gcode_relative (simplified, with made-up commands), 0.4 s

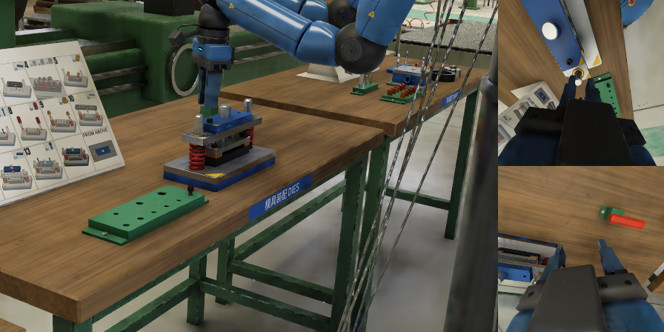R 567 -268 188, 5 -1 -100, 4 -100 1, 65. L 506 82 183, 2 -1 -100, -58 81 -2, 22. Base. Camera 204 1577 529, 13 -94 -30, -99 -16 7

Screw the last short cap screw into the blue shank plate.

T2 G91 G1 X-0.6 Y30.4 Z-5.9 A-0.6 B0.4 C37.9 S24.7
